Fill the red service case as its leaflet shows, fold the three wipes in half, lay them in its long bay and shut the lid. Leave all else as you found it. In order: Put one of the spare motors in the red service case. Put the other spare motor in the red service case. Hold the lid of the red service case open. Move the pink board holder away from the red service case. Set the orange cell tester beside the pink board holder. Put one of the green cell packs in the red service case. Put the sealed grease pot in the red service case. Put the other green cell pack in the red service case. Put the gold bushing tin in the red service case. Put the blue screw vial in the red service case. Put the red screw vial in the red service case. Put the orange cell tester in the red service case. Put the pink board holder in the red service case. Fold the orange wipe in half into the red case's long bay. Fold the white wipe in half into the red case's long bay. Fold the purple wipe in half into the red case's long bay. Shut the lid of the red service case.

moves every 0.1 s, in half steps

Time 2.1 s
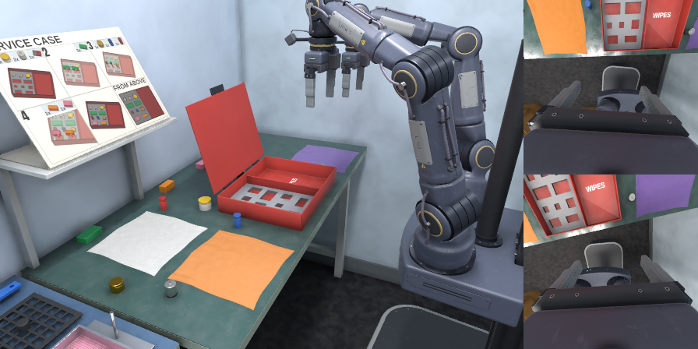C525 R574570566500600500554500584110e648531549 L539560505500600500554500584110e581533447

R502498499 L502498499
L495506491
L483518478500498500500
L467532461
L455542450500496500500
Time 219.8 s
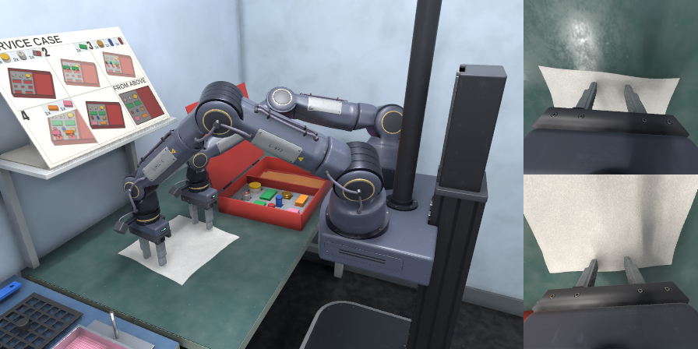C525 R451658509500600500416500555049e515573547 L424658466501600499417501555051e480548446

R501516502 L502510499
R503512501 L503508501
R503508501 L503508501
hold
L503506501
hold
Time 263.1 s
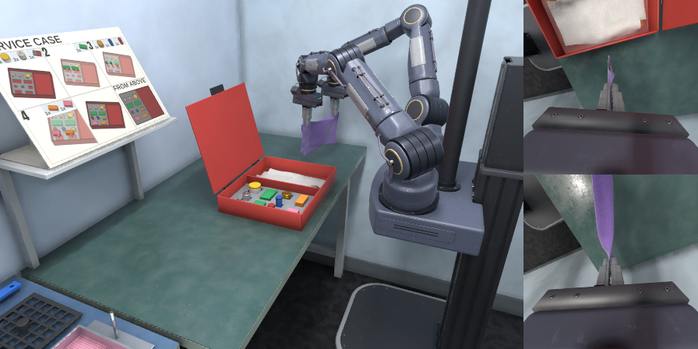C525 R576613650504600507431498572002e638520618 L541612616498600502431498572002e562542540

R495488429499534507500 L458488472504534503500e467490473
R493488430499534507500 L458488473504534503500e467492473
R491488426499534507500 L458488473504534503500e470492474
R490490429499534507500 L463490478504534503500
R488492428501534506500 L462492481503534501500
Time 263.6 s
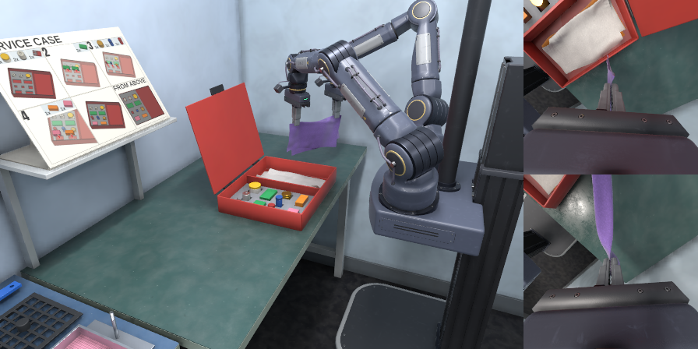C525 R574610631500600506457494590002e641515610 L530610610497600505456494590002e554539533

R486492429501534506500 L465492481503534501500
R485494432503532505500 L466494485505534502500
R484496434504534503500 L468496489505534502500
R481498436505534502500 L467498491505534502500
R478500435504534500500 L468500493504534500500
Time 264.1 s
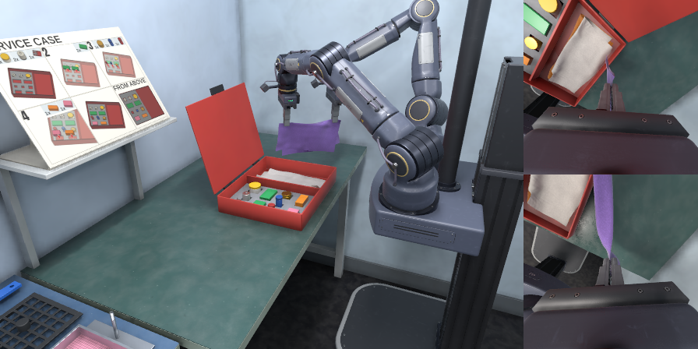C525 R569609614499599510486490598002e639513607 L521609607498600510486490599002e548539528

R476502436504534500500e465508515 L472502493504534500500
R474502437504536500500 L473502495505534502500
R472502438504536500500 L476502496507534501500
R473502440506534499500 L478502495506534499500
R471502439506534499500 L480502494506534499500
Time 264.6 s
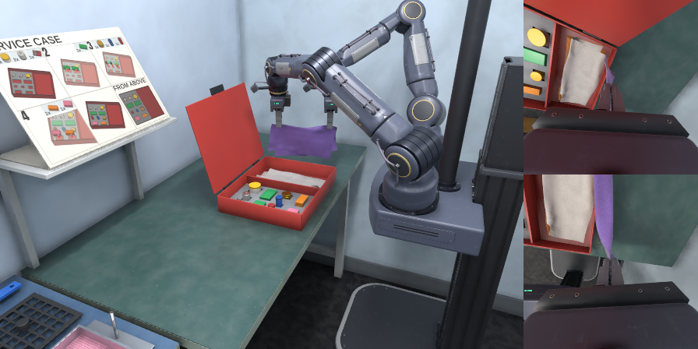C525 R562610598503599515517485597002e628515609 L514610607502599515517485597002e543542526

R470502441504534500500 L480502494506534499500
R470502446504532500500 L485502496505530497500
R472502451504528500500 L487502495504528498500
R477502462504522498500 L491500495502522499500
R484500472502516499500 L494500496502516499500
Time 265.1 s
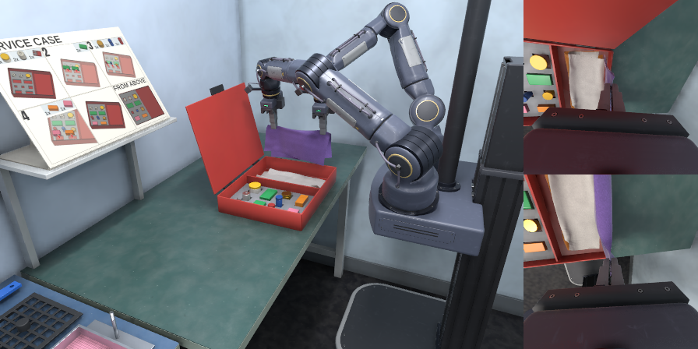C525 R554611586508598517540481590002e613517607 L510611606508598517540482590002e539546525

R492500484
R499500494500504500500
hold
hold
hold
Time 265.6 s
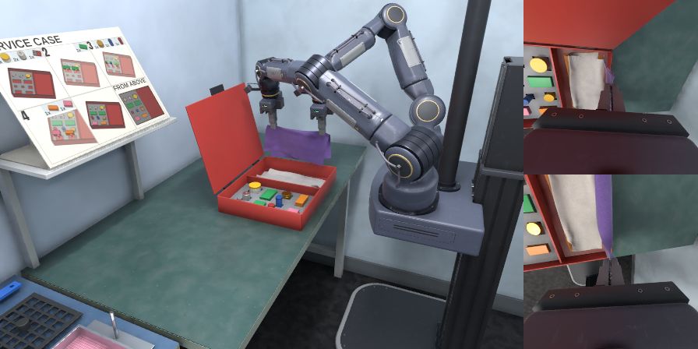C525 R554611585509598517542481589002e611518607 L510611606508598517542481589002e538547525

hold
hold
hold
hold
hold
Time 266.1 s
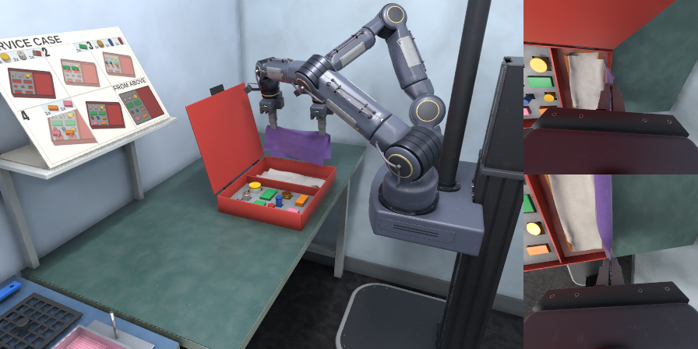C525 R554611585509598517542481589002e611518607 L510611606508598517542481589002e538547525

hold
hold
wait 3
R501506497503500501500 L501506497502502499500
R499514498 L501516497
R499524498503500501500 L501526497503502501500
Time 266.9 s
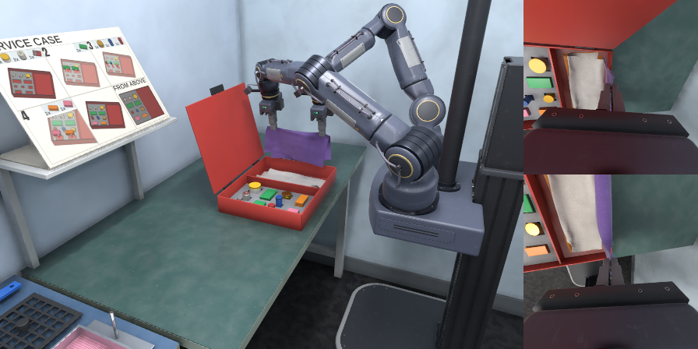C525 R554613585508598518542480588002e610518606 L510613606509598518542480588002e538547525

R500530500503500501500 L499530498
R499536498504500498500 L498534496504500498500
R498538496e468518507 L498538496
R497538495504500498500e468520507 L499540494504500498500
R499536494 L498536492504500500500
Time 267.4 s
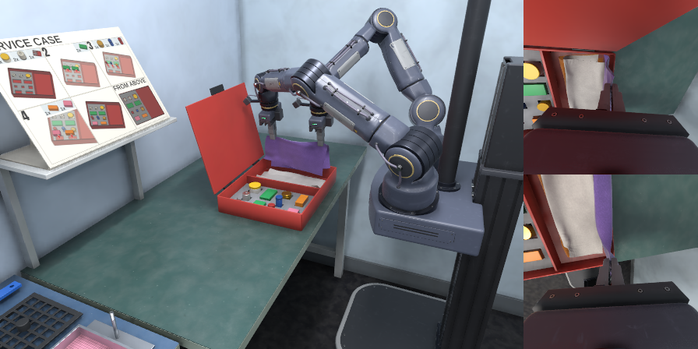C525 R553622585510597520542478588002e603522607 L510622606510598520542478588002e535550523

R497536488504500500500 L496534487504500498500
R494536483504500500500 L492534484504500498500
R492534479504500498500 L492534479504500498500
R492532479504500498500 L491532477504500498500
R490530478504500498500 L491530477504500498500
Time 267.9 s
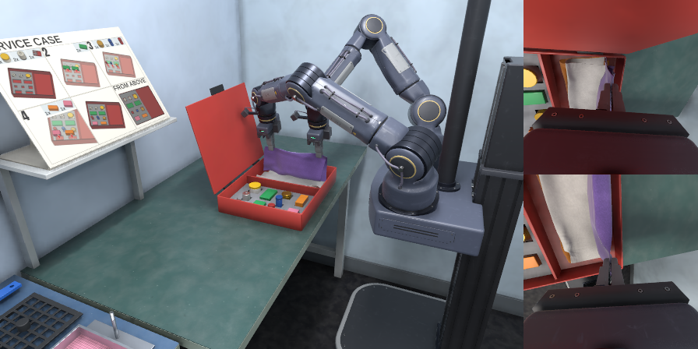C525 R551632581511597524542474587002e594527604 L507632601511597523542475587002e531552519

R490530474504500498500 L491530476504500498500e477514475
R490528474504500498500 L490528474505500497500
R490528474504500500500 L490528474
R490528474504500500500 L490528474504500500500
R490530474504500498500 L490528474504500500500
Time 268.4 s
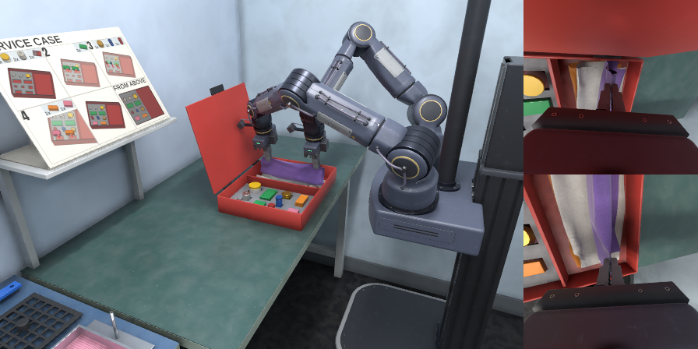C525 R548640574512596527541470586002e583532599 L504640595513596527541471586002e526554513

R488528475504500498500 L489528472504500498500
R489528472504500498500 L489528472504500498500
R488526470 L489528472504500498500
R489526472502500499500 L489524472504500498500
R490524474504500498500e471530481 L490522474
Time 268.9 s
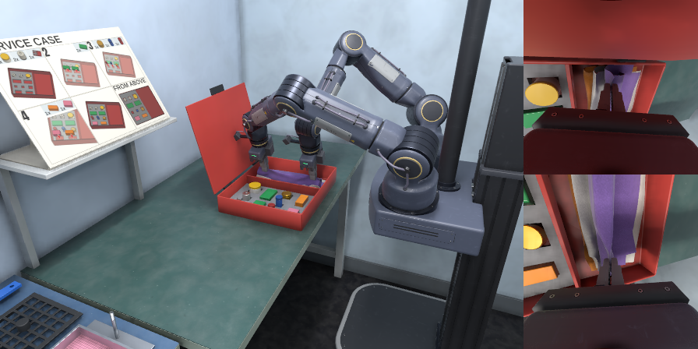C525 R544648567514595529541468585002e575538592 L501648588514594530541467585002e522557507

R491522477 L490520478502500499500
R493516481 L494516483
R497510488 L496512487502500499500
R499506494
hold
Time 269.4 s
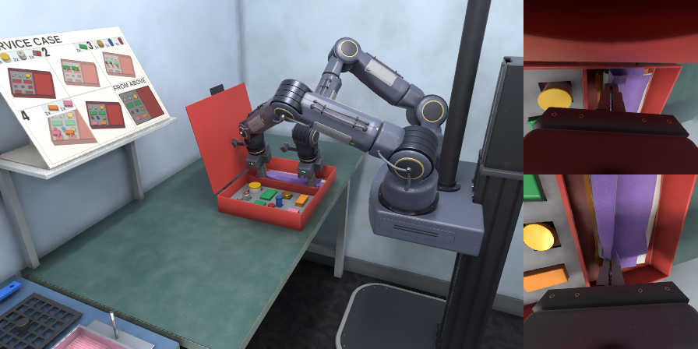C525 R543652563514594531541466585002e571543589 L499652584515594531541466585002e520559504

R502498499502500499500
hold
hold
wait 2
R501500502
R502500504 L503498501
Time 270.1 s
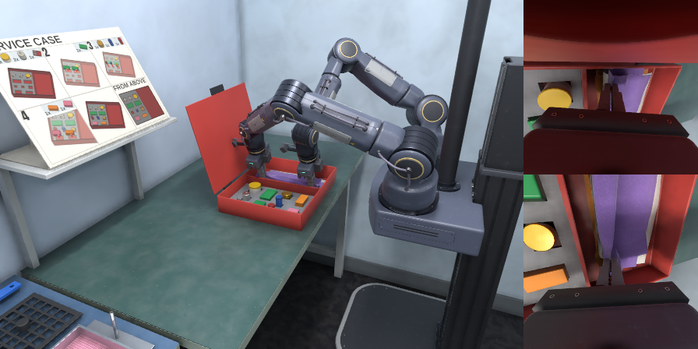C525 R542652563515594531540465585002e570543588 L499652584515594531541466585002e520559504

hold
R503498501
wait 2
R501494497498500501500 L501494497
R500490496 L500490496498500501500
R501486493499498503500 L500486496
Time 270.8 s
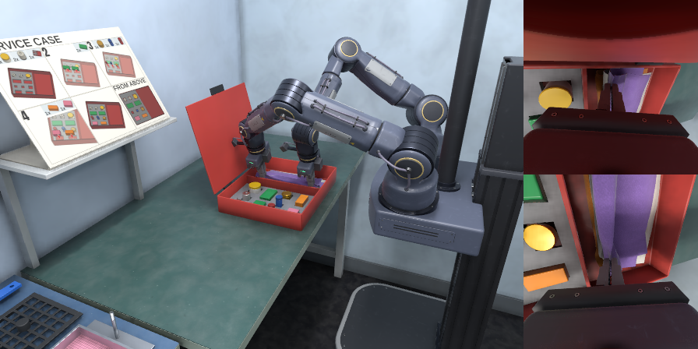C525 R542651563515594531540466585002e571542589 L499651584515594531541466585002e520558503

R501482493499498503500 L499484494498500501500
R500480491496500502500 L498480492498500501500
R499480489 L498480492496500502500
R497486490496502502500 L498484492495500503500
R497492488495500503500 L497490490495500503500
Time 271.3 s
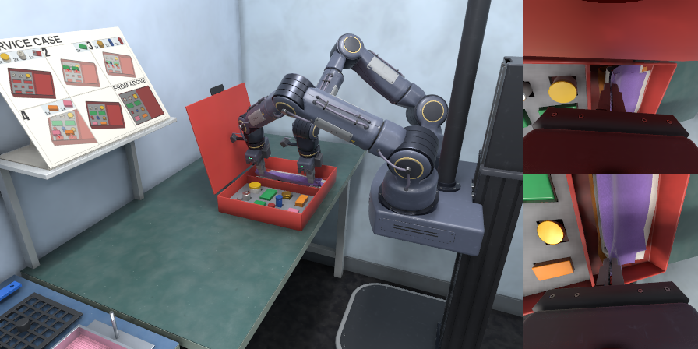C525 R542647561513595528541469586002e573540589 L498647582513595528541469586002e522555503

R497502490493500503500 L495502489495500503500
R497510490493500503500 L496512491493500503500
R499516494495500503500 L499516494
R501516497495500503500 L503516496495500504500
R502514499 L501514497
